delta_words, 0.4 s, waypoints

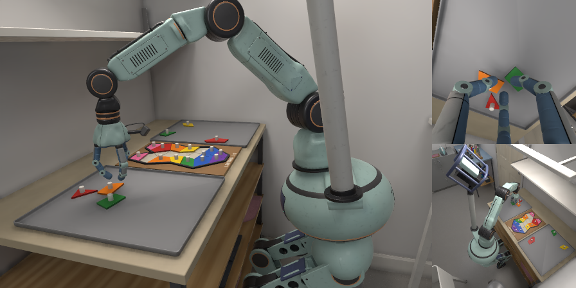R -290 334 749, 0 100 0, -29 0 -96, 27, tips 0 -22 147, 19 11 147, -19 11 147. Base. Camera 404, -1 33 95, 100 4 0

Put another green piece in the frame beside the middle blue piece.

R left 12 down 7 near 38 cw 7 open 1t500499500i501500500m499500500 B500500500
